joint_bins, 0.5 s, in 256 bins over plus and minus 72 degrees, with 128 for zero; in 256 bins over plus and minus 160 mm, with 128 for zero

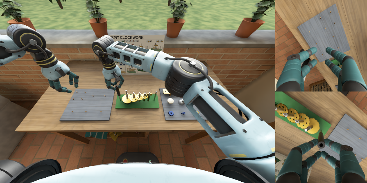R joints 93 -15 -87 50 -89 93 123, 481 129 157, 0 0 -100, -54 84 0, 11, tips 19 -13 131, 19 14 131, -19 6 130, -19 -6 130. L joints 128 73 -117 111 -77 95 9, 425 334 210, 0 0 -100, 89 -46 0, 21, tips 19 19 131, 19 -18 131, -19 -19 131, -19 18 131. Torso joints 679. Base. Head 0 52. Camera 129 3 552, 61 0 -79, 0 -100 0

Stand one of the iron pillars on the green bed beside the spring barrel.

120 128 122 128 124 120 128 0 128 127 128 128 130 128 128 129 129 128 127 129 128 128 128 128 128 128 128 50 128 128 128 128 128 128 128 128 128 128 128 128 128 128 128 128 128 128
